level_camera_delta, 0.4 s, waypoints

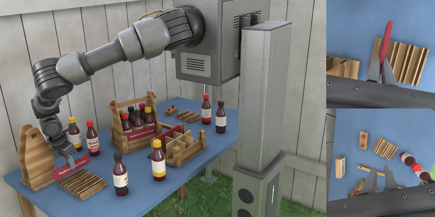R 81 459 1698, 0 100 0, 99 0 -13, 18. L -407 670 1109, 16 97 20, 75 1 -66, 7. Base. Camera 741, -2 37 93, 100 5 0

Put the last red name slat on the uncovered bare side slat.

R500500500 L645454541500500500493 B500500500
